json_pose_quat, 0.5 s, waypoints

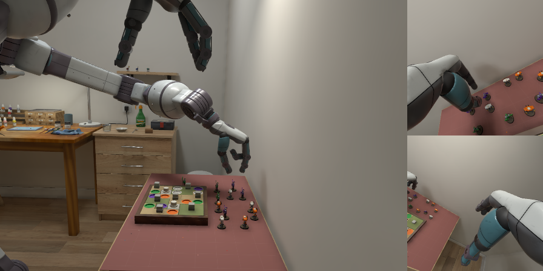R 653 -234 1214, 0 0 -100, 100 0 0, 119, tips 21 -14 152, 30 130 154, 6 130 155. L 851 160 892, 10 -2 -99, -99 -3 -10, 11, tips 22 -36 153, 23 -80 155, 9 -54 93. Base. Camera 726 -764 1181, 1 98 -19, 100 -1 3
{"right": {"position": [0.653, -0.234, 1.214], "rotation": [0.000, -0.707, -0.707, 0.001], "gripper": 0.119, "thumb": [0.021, -0.014, 0.152], "index": [0.030, 0.130, 0.154], "middle": [0.006, 0.130, 0.155]}, "left": {"position": [0.851, 0.160, 0.892], "rotation": [0.028, -0.716, 0.696, -0.045], "gripper": 0.011, "thumb": [0.022, -0.036, 0.153], "index": [0.023, -0.080, 0.155], "middle": [0.009, -0.054, 0.093]}, "base": [0.000, 0.000, 0.000]}

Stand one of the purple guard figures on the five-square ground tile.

{"right": {"rotation": [0.001, -0.707, -0.707, 0.000]}, "left": {"position": [0.875, 0.170, 0.856], "rotation": [0.057, -0.812, 0.580, -0.042], "thumb": [0.021, -0.036, 0.153]}}
